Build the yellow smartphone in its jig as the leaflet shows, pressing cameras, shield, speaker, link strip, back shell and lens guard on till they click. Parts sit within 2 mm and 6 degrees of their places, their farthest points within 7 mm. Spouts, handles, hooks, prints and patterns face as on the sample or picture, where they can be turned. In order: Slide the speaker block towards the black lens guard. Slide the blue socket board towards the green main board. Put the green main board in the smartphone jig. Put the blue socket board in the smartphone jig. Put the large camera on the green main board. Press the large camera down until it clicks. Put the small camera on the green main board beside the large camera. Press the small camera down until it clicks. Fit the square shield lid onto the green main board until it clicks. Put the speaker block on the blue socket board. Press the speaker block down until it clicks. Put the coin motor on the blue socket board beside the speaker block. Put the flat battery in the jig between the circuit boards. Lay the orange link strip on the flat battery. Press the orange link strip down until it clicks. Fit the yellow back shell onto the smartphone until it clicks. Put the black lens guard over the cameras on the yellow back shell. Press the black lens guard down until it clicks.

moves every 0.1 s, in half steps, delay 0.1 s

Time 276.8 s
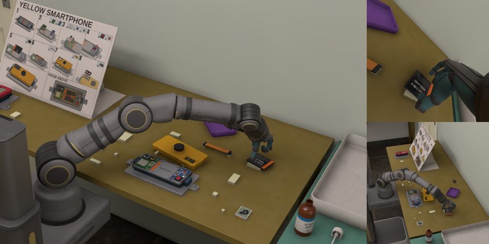C532 R573742588501600498569501572035t513507593i513572594m505537562e479693561

R498528498
R498522500
R498516500
R500508500
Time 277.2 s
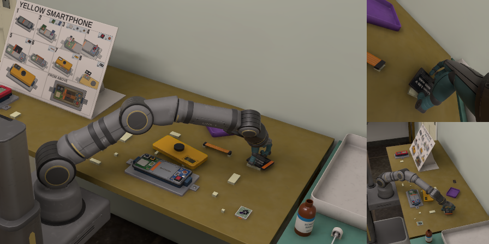C532 R573747587500600500569500573035t513507593i513572594m505537562e480693560

hold
hold
hold
Rt500506498i500495498
hold
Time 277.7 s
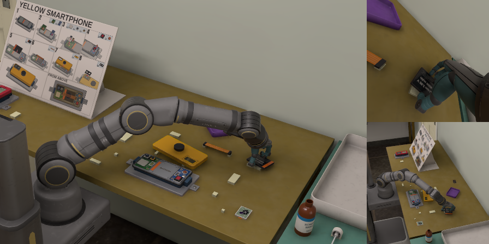C532 R573747587500600500569500573033t513508592i513571593m505537562e480693560

Rt500501499i500499500
Rt500503499i500496498m500500499
Rt501505499i501494498m500500497
hold
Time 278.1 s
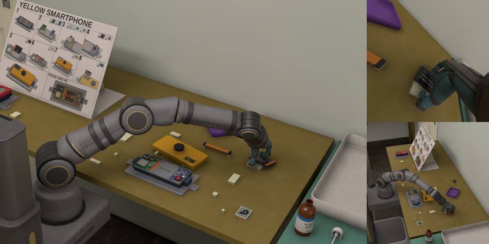C532 R573747587500600500569500573026t513513591i513566591m506537561e480693560

Rt501506499i501495499m500500497
Rt500499500i500499501m500500503
Rt500501500i500496501
Ri500496501
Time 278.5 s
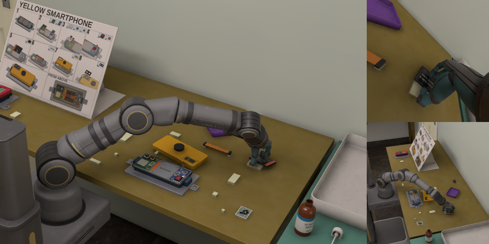C532 R573747587500600500569500573020t514516590i514561591m506537562e480693560

Rt500503500i500495500
Rt501504500i501495500
Rt501504500i501495500
Ri501495500
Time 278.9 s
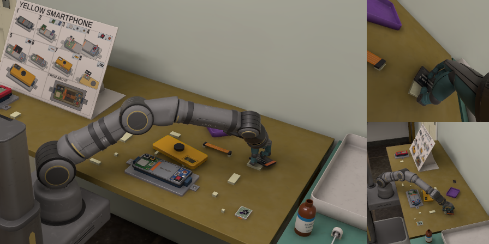C532 R573747587500600500569500573014t514520590i515555591m506537563e480693560

Rt500499500i500495500
Ri500496500
Ri500496501
Rt500499500i501496501
Ri501496500
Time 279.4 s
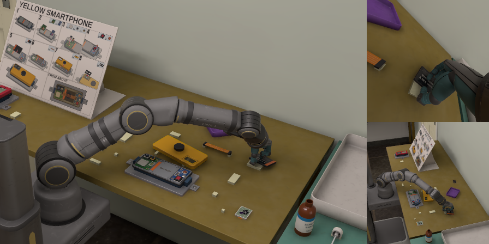C532 R573747587500600500569500573012t514519590i515550591m506537563e480693560

Ri501495500
Ri500496500
Ri500496501
Rt500501500i500501501
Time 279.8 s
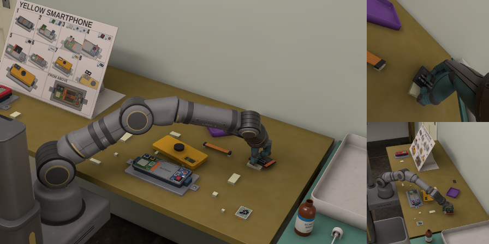C532 R573747587500600500569500573010t514518590i516545591m506537563e480693560

Rt500504499i500499499m500500499
Rt500507498i500497498m500500497
hold
Rt500505499i500497499m500500497
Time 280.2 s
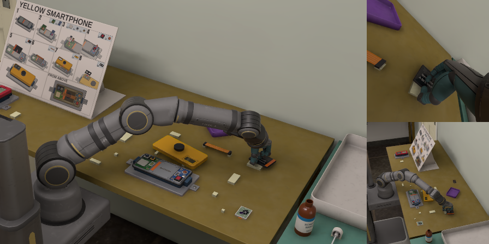C532 R573747587500600500569500573004t514523589i516542589m506537561e480693560

Rt500503500i500497500m500500497
Rt500503500
Rt501504499i501497499m500500497
Rt501505499i501496499
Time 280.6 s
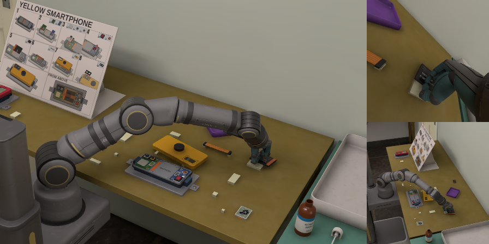C532 R573747587500600500569500573000t514527589i517539589m506537557e480693560

Rt501505499i501496499m500500497
Rt500502500i500499500m500500499
Rt500493503i498513504m500500502
Rt498483504i496528505m500500506
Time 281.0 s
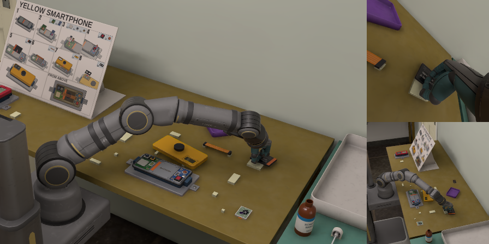C532 R573747587500600500569500573000t515528590i517538589m506537555e480693560

Rt498481503i496530505m500499506
R500502500t498485501i496529502m499500505
Ri497521499
Ri498515499
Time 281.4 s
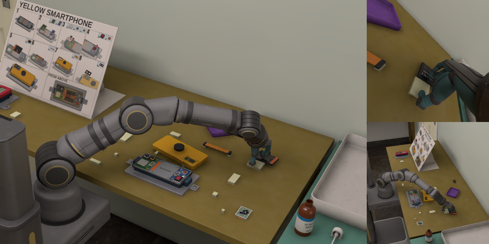C532 R573747587500600500569500573032t513509593i513570594m505536562e480693560

Ri499508499
R500494502i501496501
R500484502i501492501
R500474502i501492501
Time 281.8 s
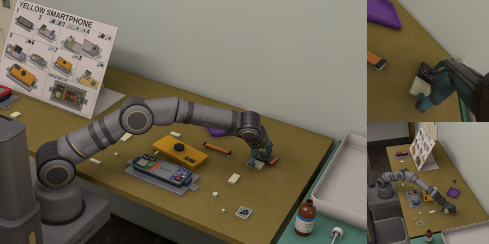C532 R573747587500600500569500573038t512507593i512578593m505537562e480693560

R500470500
R498476500
R500486500
hold
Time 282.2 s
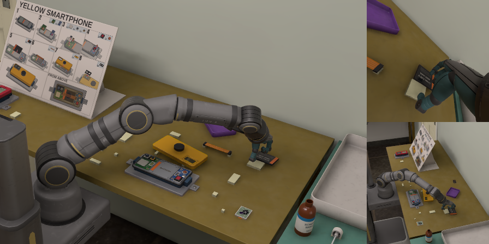C532 R573742587500600500569500573035t512507593i513572594m505537562e479693560

hold
hold
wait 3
R500492500
R500482500
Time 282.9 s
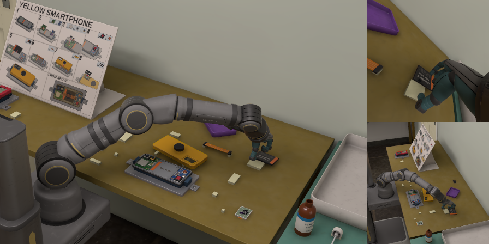C532 R573742587500600500569500573035t512507593i513572594m505537562e479693560

R500468500
R500462500
R498470500
hold
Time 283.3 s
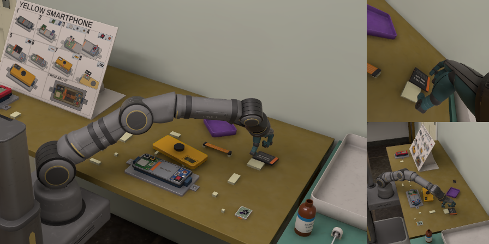C532 R573736587500600500569500573035t512507593i513572594m505537562e479693559

hold
R500498502
hold
hold
R500500500 B500499500
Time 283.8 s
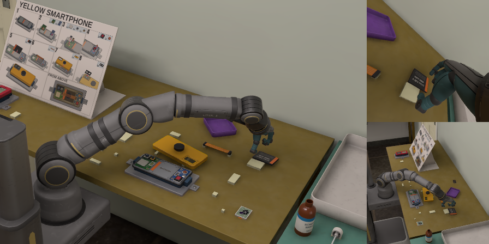C532 R573735587500600500569500573035t512507593i513572594m505537562e479693559

B500490500
B500476500
B500464500
B500463499
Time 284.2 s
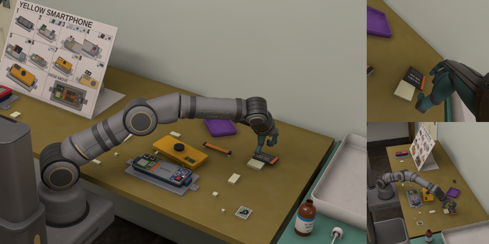C532 R580735583500600500569500573035t512507593i513572594m505537562e487693555

B500473499
hold
hold
hold
